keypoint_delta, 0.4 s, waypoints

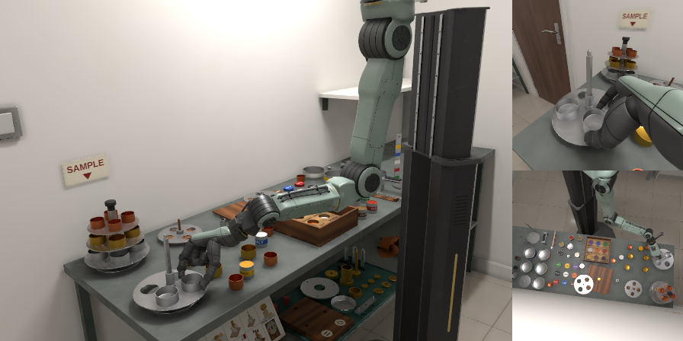R -194 596 1021, -38 83 -40, -83 -11 55, 37, tips 20 18 149, 19 93 150, 8 54 76, -14 51 67. Camera 657, -1 28 96, 100 4 0

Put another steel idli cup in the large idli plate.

R512464546504503498487501524t500490500i500511500m500499510r500497511
